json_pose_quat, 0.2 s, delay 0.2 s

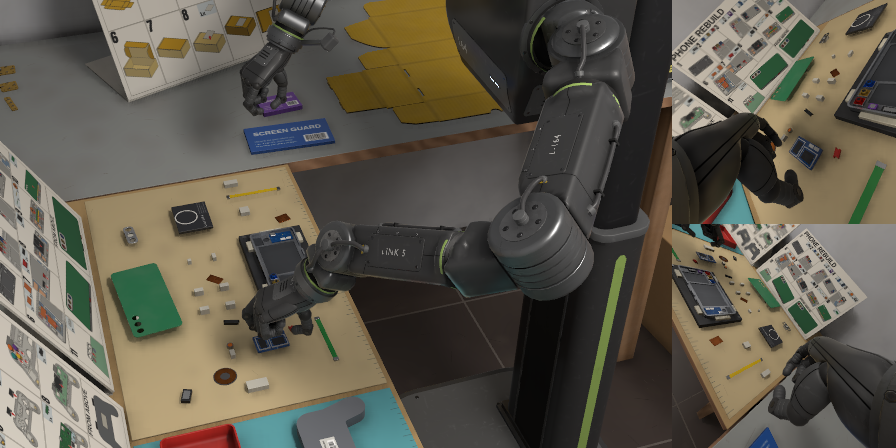R 389 -268 128, 0 0 -100, 93 36 0, 7, tips 15 25 91, 15 54 91, 6 36 62, -8 34 55, -18 33 50. L 494 183 42, 1 -3 -100, -93 37 -2, 22, tips 14 -16 91, 13 -64 91, 5 -37 62, -8 -34 55, -18 -33 50. Base. Camera 749 1248 1084, -24 -75 -61, -95 31 0
{"right": {"position": [0.389, -0.268, 0.128], "rotation": [0.002, -0.564, -0.826, -0.001], "gripper": 0.007, "thumb": [0.015, 0.025, 0.091], "index": [0.015, 0.054, 0.091], "middle": [0.006, 0.036, 0.062], "ring": [-0.008, 0.034, 0.055], "little": [-0.018, 0.033, 0.050]}, "left": {"position": [0.494, 0.183, 0.042], "rotation": [0.002, 0.563, -0.827, 0.015], "gripper": 0.022, "thumb": [0.014, -0.016, 0.091], "index": [0.013, -0.064, 0.091], "middle": [0.005, -0.037, 0.062], "ring": [-0.008, -0.034, 0.055], "little": [-0.018, -0.033, 0.050]}, "base": [0.000, 0.000, 0.000]}

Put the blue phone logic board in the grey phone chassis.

{"right": {"ring": [-0.008, 0.033, 0.055], "little": [-0.018, 0.032, 0.049]}, "left": {"position": [0.498, 0.176, 0.042], "rotation": [0.002, 0.410, -0.912, 0.010], "thumb": [0.014, -0.015, 0.091], "ring": [-0.008, -0.034, 0.056]}}
